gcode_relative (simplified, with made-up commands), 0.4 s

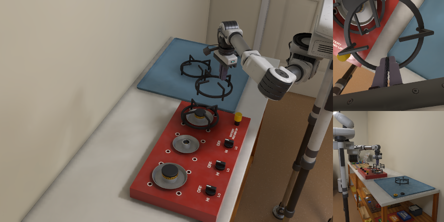R 550 62 208, -1 0 -100, 72 -69 0, 6. Base. Camera 280 1518 1164, 26 -74 -62, -93 -36 4

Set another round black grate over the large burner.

G91 G1 X3.1 Y94.7 Z-5.3 A0.0 B0.0 C0.0 S0.0
